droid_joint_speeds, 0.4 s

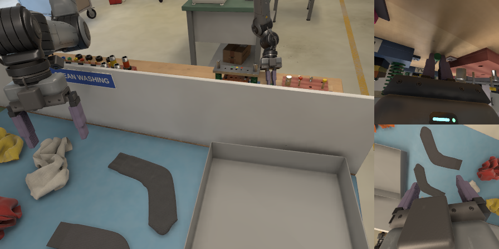R joints 25 -2 -1 92 -6 -103 7, 598 -221 386, 24 0 -97, 0 -100 0, 94. L joints -30 43 -57 42 44 28 70, 38 522 18, 63 -12 -76, 18 98 0, 15. Torso joints 785. Base. Camera 1017 15 727, -75 6 -66, 16 98 -9

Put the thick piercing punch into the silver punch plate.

[0.00, 0.00, 0.00, 0.00, 0.00, 0.00, 0.00, 0.00, -0.14, 0.23, -0.03, 0.39, 0.06, -0.19, -0.02, 1.00, 0.000, 0.000, 0.000, 0.000]
